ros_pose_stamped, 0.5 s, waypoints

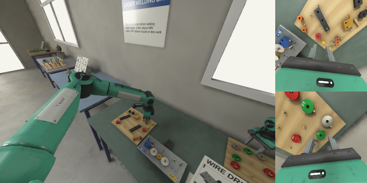R 639 -576 67, 0 0 -100, 93 38 0, 51. L 633 86 109, -1 0 -100, 100 10 -1, 31. Base. Camera 143 21 690, 81 22 -55, 26 -96 0
right_pose: {position: {x: 0.6392, y: -0.5758, z: 0.0666}, orientation: {x: 0.557, y: 0.831, z: 0.002, w: 0.002}}
right_gripper: {position: 0.0507}
left_pose: {position: {x: 0.6334, y: 0.0865, z: 0.1094}, orientation: {x: -0.672, y: -0.740, z: 0.004, w: 0.002}}
left_gripper: {position: 0.0309}
base: {forward: 0.0000, left: 0.0000, turn_left: 0.000}

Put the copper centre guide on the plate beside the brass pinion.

right_pose: {position: {x: 0.6396, y: -0.5755, z: 0.0663}, orientation: {x: 0.557, y: 0.831, z: 0.002, w: 0.002}}
left_pose: {position: {x: 0.7057, y: 0.1039, z: 0.0755}, orientation: {x: -0.558, y: -0.830, z: 0.004, w: 0.000}}
left_gripper: {position: 0.0269}
base: {forward: 0.0000, left: 0.0001, turn_left: 0.000}
